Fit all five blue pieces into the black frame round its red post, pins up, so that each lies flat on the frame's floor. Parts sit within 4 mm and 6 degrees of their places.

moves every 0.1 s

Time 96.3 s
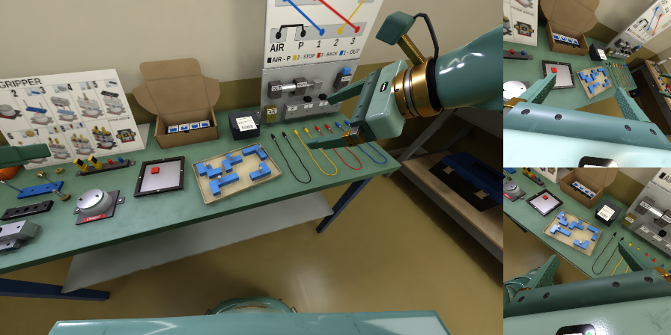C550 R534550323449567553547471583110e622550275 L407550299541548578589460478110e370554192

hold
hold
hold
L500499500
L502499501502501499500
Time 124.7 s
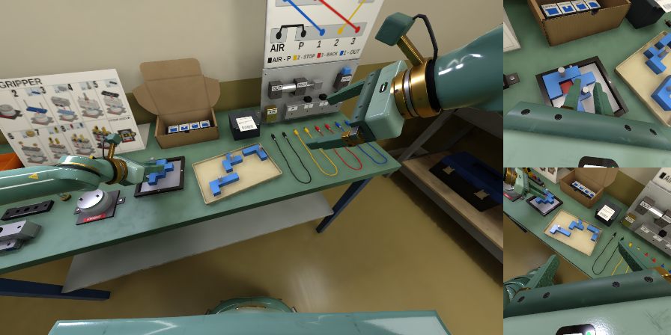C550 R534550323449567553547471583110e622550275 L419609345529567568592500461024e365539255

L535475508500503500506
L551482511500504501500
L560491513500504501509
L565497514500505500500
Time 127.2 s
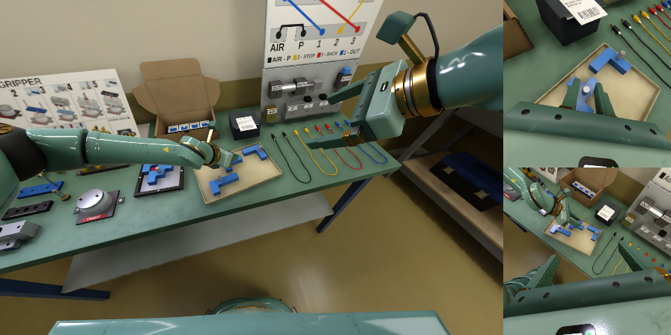C550 R534550323449567553547471583110e621549275 L482614360539567563585500447027e401547296

hold
L500500499
L499500499500500500494
hold
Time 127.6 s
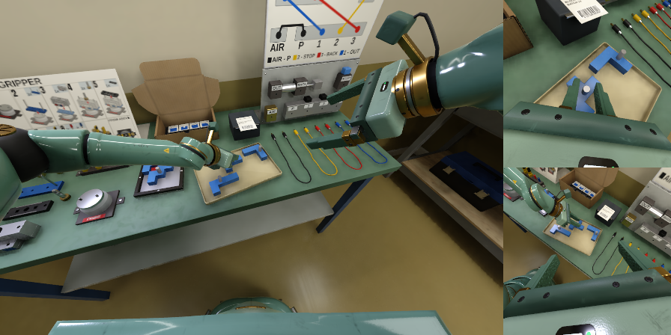C550 R534550323449567553547471583110e621549275 L483614360539567563585500447021e401547296

hold
hold
L500499500500500500478
hold
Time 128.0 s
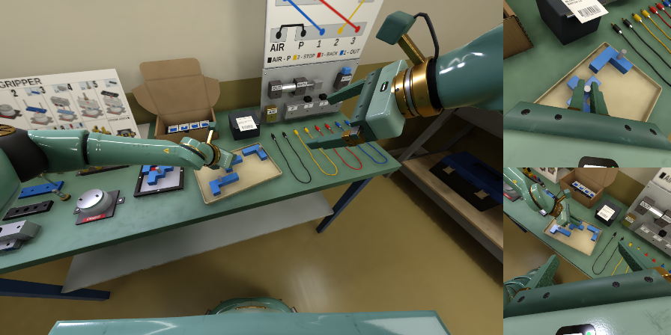C550 R534550323449567553547471583110e621550275 L482614360539567563585500447012e401547296

hold
hold
L500499499
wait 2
L500490499
L499478499
L492467497501495500500
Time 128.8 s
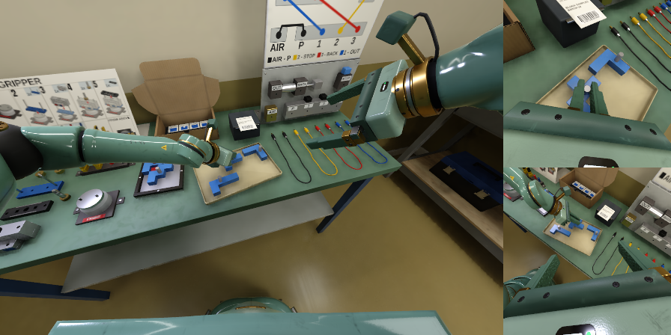C550 R534550323449567553547471583110e621549275 L482610360539567563585500447012e400544295

L484463494500489500500
L471469491500481499500
L461478488500474500500
L457489486500471500500
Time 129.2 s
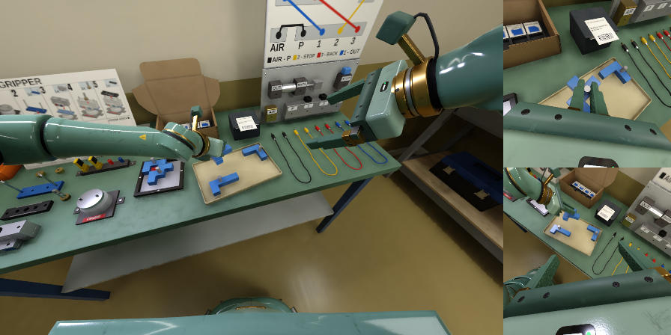C550 R534550323449567553547471583110e621550275 L471598357523567571595499469012e394538292

L456495485500470500500
L455499485500470500500
L455499484500470500500
L455500483500470501500
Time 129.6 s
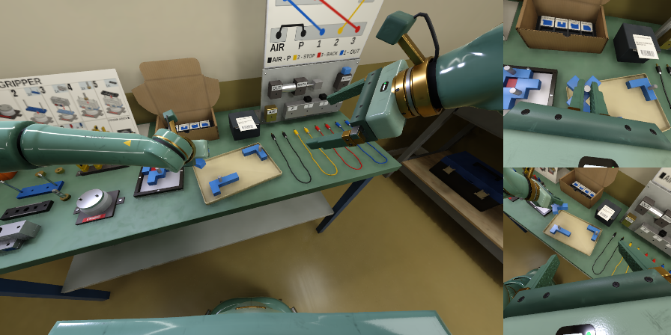C550 R534550323449567553547471583110e621550275 L453597350493567574599499511012e390539289

L456500483500470501500e497497498
L458501484500472501500e499495499
L462502485500474500500
L467506485500477500500
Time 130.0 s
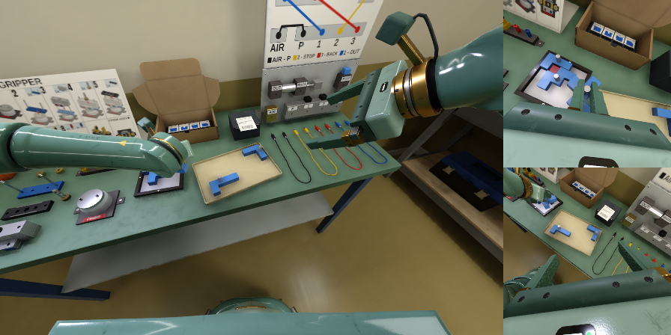C550 R534550323449567553547471583110e621550275 L435597344465567565588499548012e388538288

L471508487500480501500
L477512490500484501500
L483516492500488500500
L490515495500493500500
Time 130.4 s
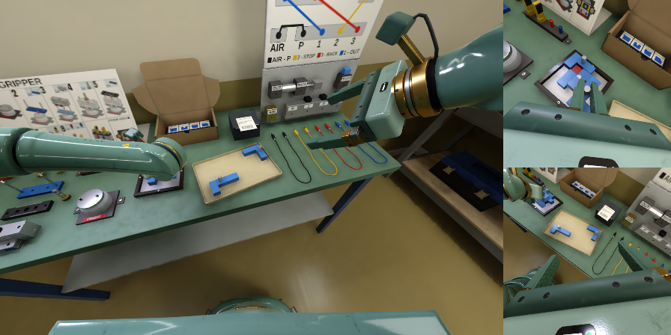C550 R534550323449567553547471583110e621550275 L426602340450567555574500567012e388540287

L495511498
L499507499
L500505499
hold
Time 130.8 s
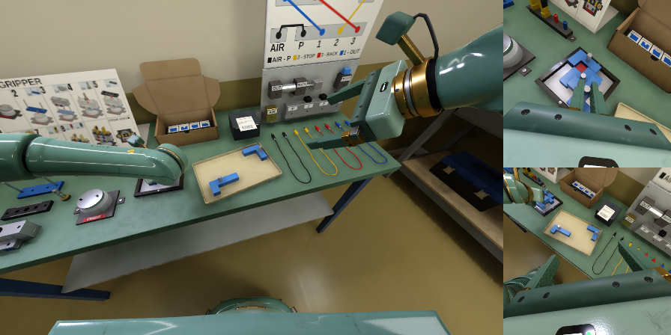C550 R534550323449567553547471583110e621550275 L424606339449567554572500569012e388542288

L500501499
hold
hold
hold
L500500500
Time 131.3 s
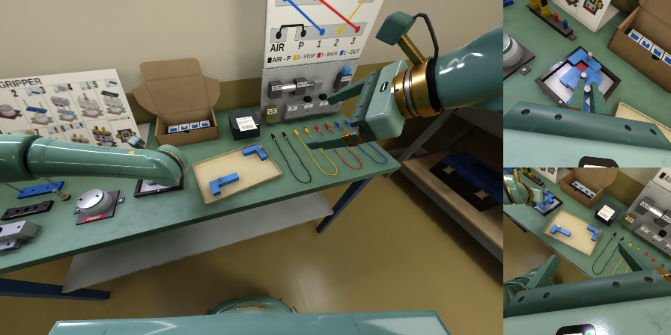C550 R534550323449567553547471583110e621550275 L424607339449567554572500569012e388542288

L500502500500499500500
L500503499
L500503499
L500503499
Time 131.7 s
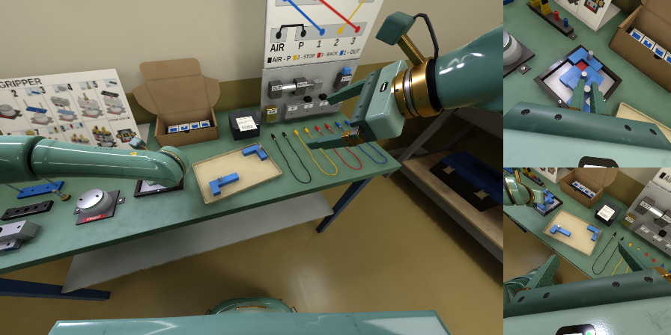C550 R534550323449567553547471583110e621550275 L424608339448567553572500570012e389543288

L500504499
L500505500
L500505500
L500505500
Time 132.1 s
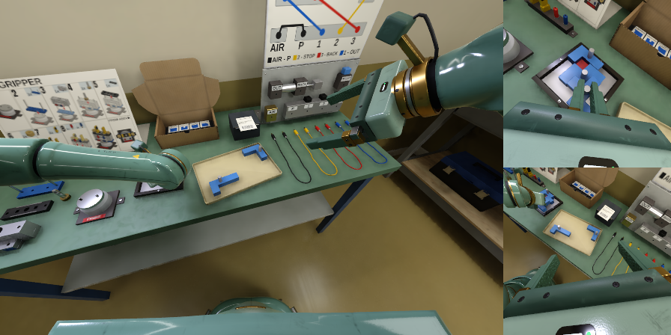C550 R534550323449567553547471583110e621550275 L424610339448567553572500570012e389544288

L499505500
L499505500
L500505499
L501504499
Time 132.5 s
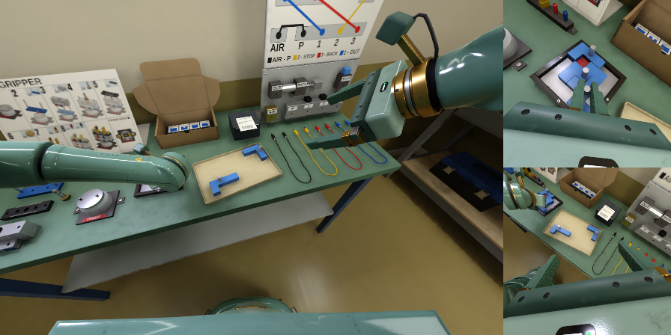C550 R534550323449567553547471583110e621550275 L424613339448567553572500570012e390545288

L501503499
L500502499
L500502499
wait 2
L500500500
hold
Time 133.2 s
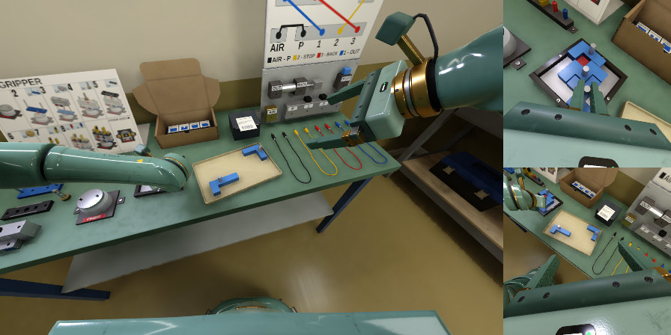C550 R534550323449567553547471583110e621550275 L424614339448567553572500570012e390546288

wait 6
L500499500500500500512
L500500500
hold
L500501499
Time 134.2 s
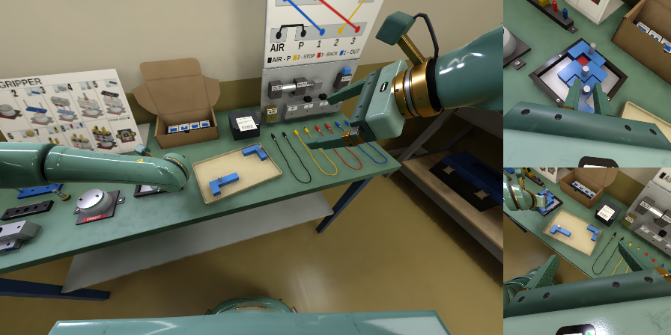C550 R534550323449567553547471583110e621550275 L424614339448567553572500570024e390546288

hold
hold
L500498500
L500490500
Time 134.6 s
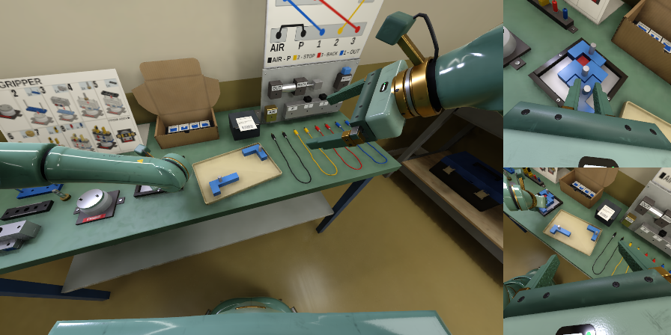C550 R534550323449567553547471583110e621550275 L424613339448567553572500570024e390546288

L502481499500499500500
L511475498500495500500
L524475497500491500506
L539481497500486500500
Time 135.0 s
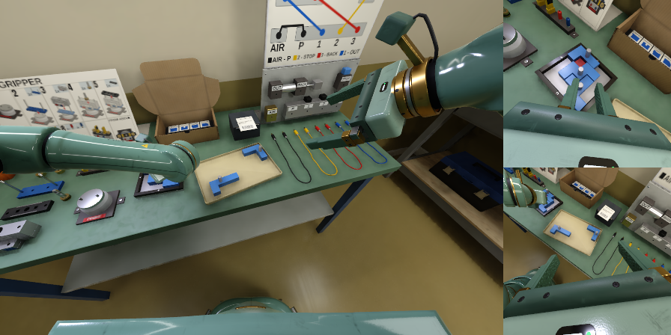C550 R534550323449567553547471583110e622550275 L431604338444567549565500576030e394541292

L550488496500481500504
L555494494500479500500
L554498493500480500500
L550500494500481500500
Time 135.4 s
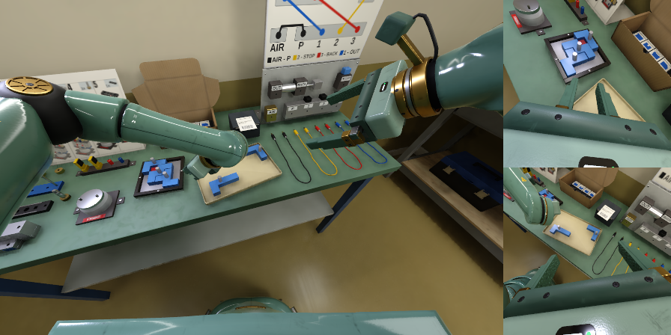C550 R534550323449567553547471583110e621550275 L453602336432567531541500591034e422534304

L545501495499483499500
L539502495499486499500
L534503495500488499500
L526506496500491500500
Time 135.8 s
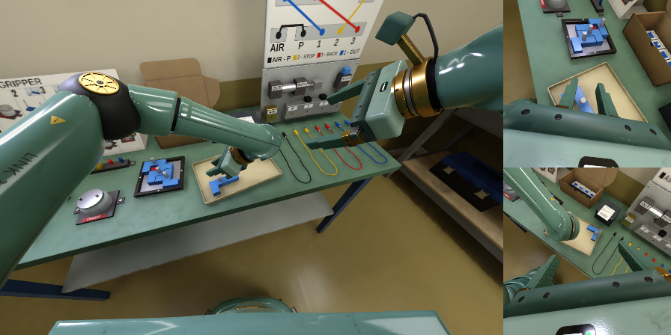C550 R534550323449567553547471583110e621550275 L469603334428567516521500598034e445532305

L520508497500493500500
L512508499500496499500
L506507499
hold
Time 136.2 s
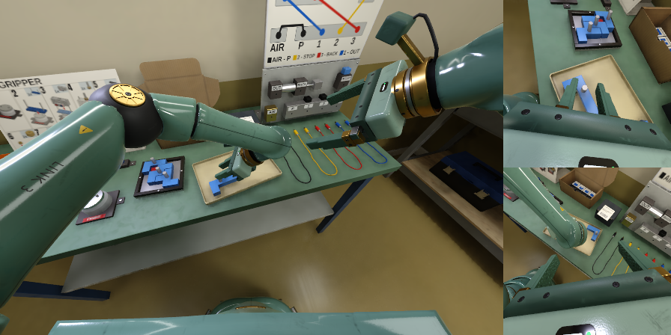C550 R534550323449567553547471583110e621550275 L473607333427568512516500599034e452535304

L500502499500500500500
L500500500
L500500500
L499500500
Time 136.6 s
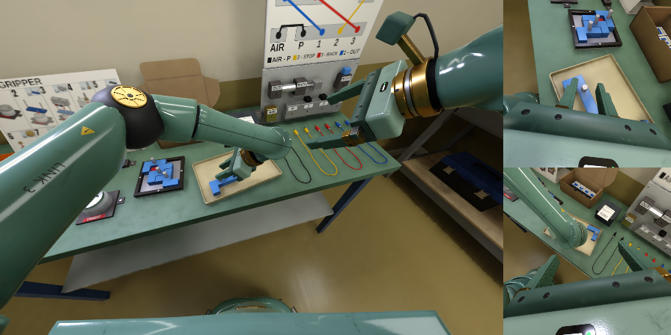C550 R534550323449567553547471583110e621550275 L473607333427568512516500599034e453536304

L496503500
L493506500501500500500
L493510500
L495513499500501500494
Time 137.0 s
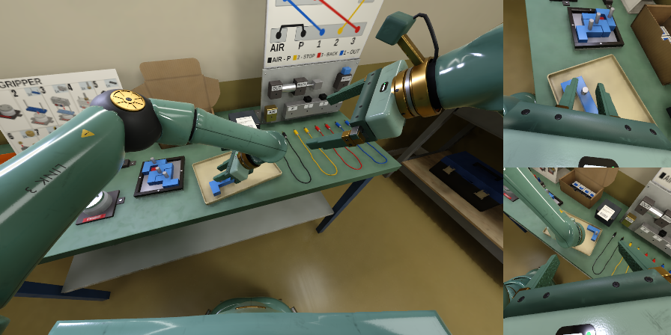C550 R534550323449567553547471583110e621550275 L471610334427568512516500599033e451538304

L498512499
L499509500
L500507500
L500504500
